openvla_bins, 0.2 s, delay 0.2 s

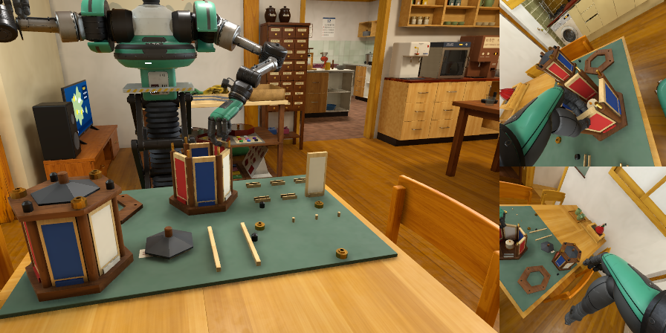R -580 -394 833, 1 94 34, 55 28 -79, 96, tips 15 -12 123, 21 106 124, 4 106 125, -13 107 122, -28 104 102. L -91 -79 1040, 0 94 34, 75 -23 62, 7, tips 16 -39 124, 22 -61 124, 4 -61 123, -10 -40 66, -21 -39 60. Base. Camera 468, 0 -94 -34

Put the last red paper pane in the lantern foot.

128 128 128 128 128 128 255 128 128 128 128 128 128 128 128 128 128 128 128 128 128 128 128 132 130 127 129 129 0 128 128 128 128 128 128 128 128 128 128 128 128 128 128 128 128 128 128
